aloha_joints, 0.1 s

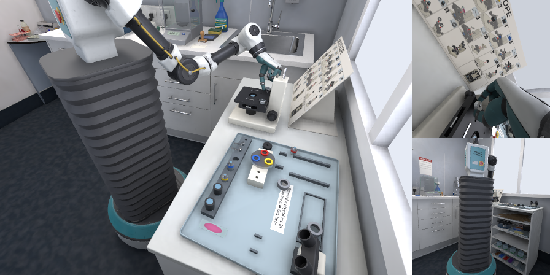R joints 28 8 74 -35 -93 38, 487 -415 957, -34 -24 -91, 58 -82 0, 8, tips 14 29 124, 16 61 125, 7 45 63, -10 42 57, -22 41 52. Torso joints 449. Base. Camera -227 -880 1382, 48 60 -65, 77 -64 -3
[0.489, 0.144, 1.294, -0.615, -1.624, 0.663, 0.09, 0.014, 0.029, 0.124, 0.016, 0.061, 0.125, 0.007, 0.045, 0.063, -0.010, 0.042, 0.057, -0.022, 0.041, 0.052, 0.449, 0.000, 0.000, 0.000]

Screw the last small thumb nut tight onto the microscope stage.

[0.685, 0.142, 0.960, -0.645, -1.802, 1.041, 0.00, 0.017, 0.047, 0.119, 0.018, 0.046, 0.119, 0.007, 0.046, 0.062, -0.011, 0.042, 0.056, -0.022, 0.042, 0.051, 0.449, 0.000, 0.000, 0.000]
